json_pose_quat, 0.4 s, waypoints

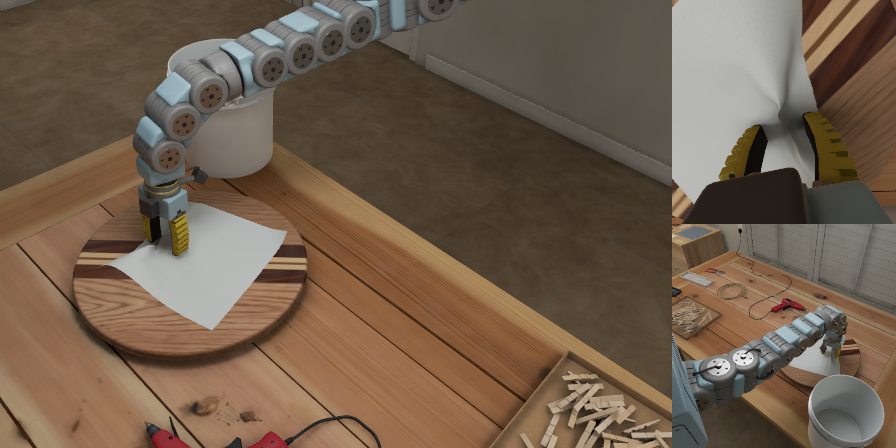R 242 -713 44, 5 -8 -100, -83 -56 0, 51. Base. Camera 1261 -826 979, -68 32 -66, 40 92 4
{"arm": {"position": [0.242, -0.713, 0.044], "rotation": [0.023, 0.881, -0.470, 0.040], "gripper": 0.051}, "base": [0.000, 0.000, 0.000]}

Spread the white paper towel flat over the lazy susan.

{"arm": {"position": [0.243, -0.711, 0.041], "rotation": [0.022, 0.881, -0.470, 0.040], "gripper": 0.066}}
